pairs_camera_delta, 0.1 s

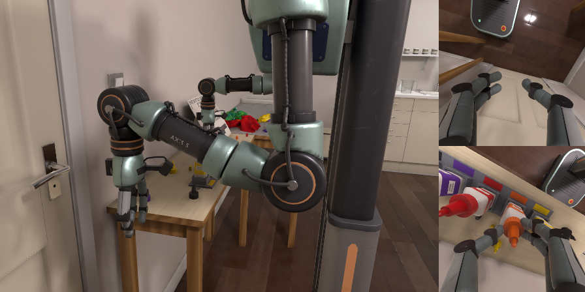R -50 -10 1329, -2 96 28, 27 28 -92, 25, tips 0 -21 145, 12 22 146, -12 21 146. L -172 152 634, -2 96 28, -3 28 -96, 34, tips 0 26 145, 12 -25 146, -12 -25 146. Base. Camera 513, 2 -96 -28

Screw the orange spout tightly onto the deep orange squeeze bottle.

R: position x=+1 y=-1 z=+0 rotation rx=-0.5 ry=+23.4 rz=+6.9 grip=-15 thumb thumb_x=+0 thumb_y=+29 thumb_z=-14 index index_x=+0 index_y=-23 index_z=-9 middle middle_x=+0 middle_y=-24 middle_z=-10 | L: position x=+0 y=+0 z=+0 grip=+1 thumb thumb_x=+0 thumb_y=+1 thumb_z=+0 index index_x=+0 index_y=+0 index_z=+0 middle middle_x=+0 middle_y=+0 middle_z=+0 | base forward=+0 left=+0 turn_left=+0.0
